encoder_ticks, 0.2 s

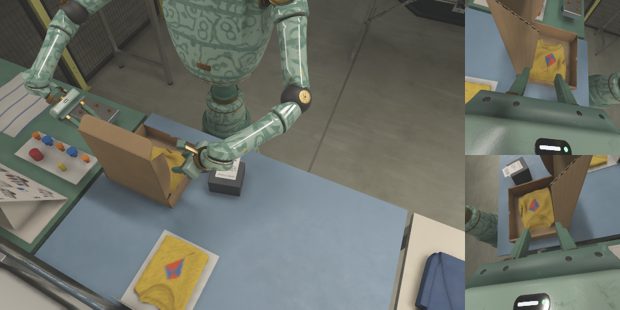R joints 56 49 -69 63 147 -83 -69, 492 -271 227, 0 75 -66, 100 -1 -2, 50. L joints 45 29 -49 73 117 -83 -46, 499 101 227, -2 -74 -67, -100 1 1, 50. Torso joints 516. Base. Camera 900 502 1060, -49 -26 -83, -43 90 -3
2680,2605,1266,2770,3724,1103,1262,50,2565,2380,1494,2876,3379,1102,1525,50,516,0,0,2048

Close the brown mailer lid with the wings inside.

2716,2560,1269,2688,3736,1052,1271,50,2607,2348,1495,2803,3396,1074,1512,50,516,0,0,2048
